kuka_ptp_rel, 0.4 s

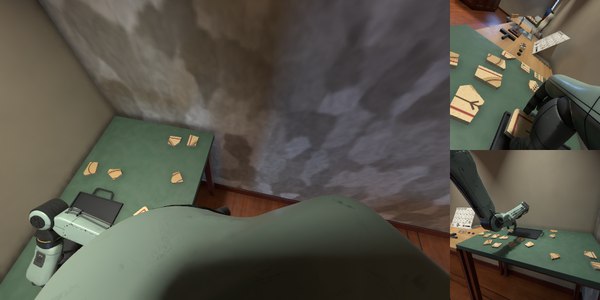R joints -31 18 86 43 -100 -80, 419 375 52, -5 8 -100, -51 86 9, 31, tips 20 21 149, 19 89 150, 8 54 75, -14 52 68. Torso joints 744. Base. Camera 85 -42 850, 41 -33 -85, -62 -78 0

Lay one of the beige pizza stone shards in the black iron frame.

PTP_REL {A1 0.17, A2 0.68, A3 -1.57, A4 0.13, A5 -0.08, A6 -1.22}
GRIP(16.2)
